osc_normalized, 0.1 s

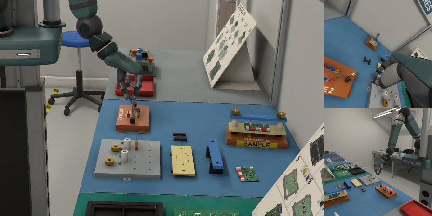R 226 421 130, 3 6 -100, 39 92 6, 0, tips 15 36 124, 17 55 125, 7 44 64. Base. Camera 1737 320 679, -93 12 -36, 11 99 4

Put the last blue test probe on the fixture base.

[-0.135, -0.006, -0.001, -0.001, -0.001, 0.082, 1.00, 0.000, 0.000, 0.000, 0.000, 0.000, 0.000, 0.000, 0.000, 0.000, 0.000, 0.000, 0.000]
